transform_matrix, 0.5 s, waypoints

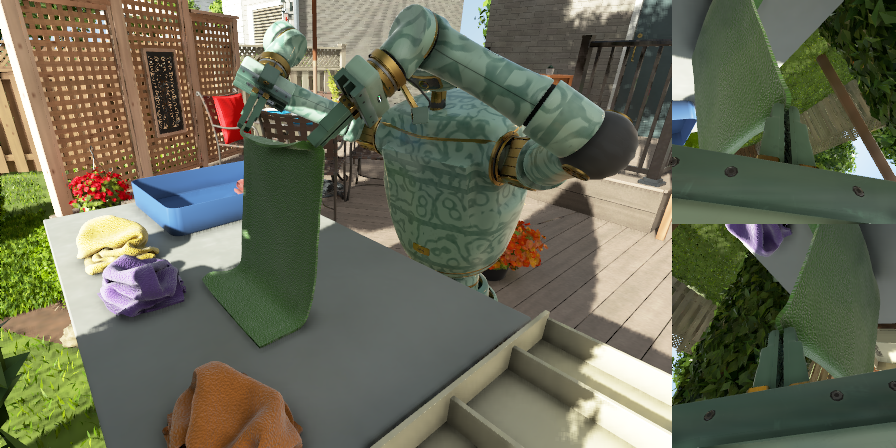R 632 -89 1117, 66 31 -68, -74 44 -51, 3. L 624 137 1119, 67 -31 -68, 73 46 51, 3. Base. Camera 975 620 1232, -58 -72 -39, -78 62 1
right matrix: -0.144 -0.738 0.659 0.632 -0.839 0.444 0.314 -0.089 -0.525 -0.508 -0.683 1.117; gripper: 0.003
left matrix: -0.157 0.729 0.667 0.624 0.833 0.460 -0.308 0.137 -0.531 0.507 -0.679 1.119; gripper: 0.003
base: 0.000 0.000 0.000

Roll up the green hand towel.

right matrix: -0.125 -0.831 0.542 0.572 -0.895 0.330 0.299 -0.091 -0.428 -0.448 -0.785 1.057; gripper: 0.002
left matrix: -0.139 0.818 0.558 0.565 0.894 0.347 -0.285 0.135 -0.427 0.459 -0.779 1.057; gripper: 0.002
